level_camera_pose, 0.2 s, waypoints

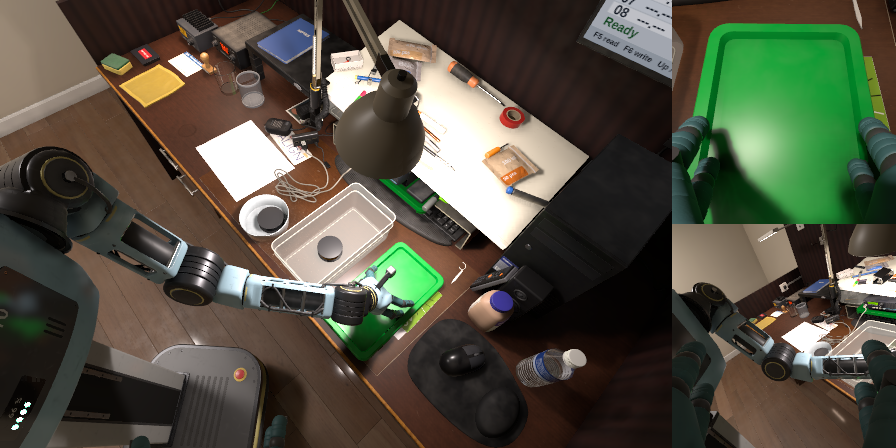R -128 427 -9, -23 19 96, 92 37 14, 112, tips 19 -66 131, 19 66 131, -19 66 131, -19 -66 131. L 126 870 316, 47 78 41, 67 0 -75, 110, tips 19 63 131, 19 -63 131, -19 -61 132, -19 61 132. Camera 900, 0 86 51, 100 1 0
R468607248477519596592537514112t500500500i500500500m500500500r500500500 L531718329547578541567500425110t500500500i500500500m500500500r500500500

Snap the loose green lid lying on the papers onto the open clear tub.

L531718329547578542567500425111i500499500m500491497r500510498
